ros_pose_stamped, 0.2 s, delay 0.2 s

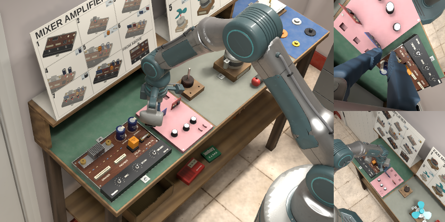R 602 5 69, -1 0 -100, -54 84 0, 19. Base. Camera -42 876 1429, 36 -52 -77, -76 -64 8
pose: {position: {x: 0.6017, y: 0.0046, z: 0.0690}, orientation: {x: 0.284, y: -0.959, z: -0.001, w: 0.004}}
gripper: {position: 0.0192}
base: {forward: 0.0000, left: 0.0000, turn_left: 0.000}

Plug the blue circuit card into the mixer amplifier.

pose: {position: {x: 0.6048, y: -0.0232, z: 0.0695}, orientation: {x: 0.428, y: -0.904, z: -0.002, w: 0.004}}
base: {forward: -0.0001, left: 0.0000, turn_left: 0.000}
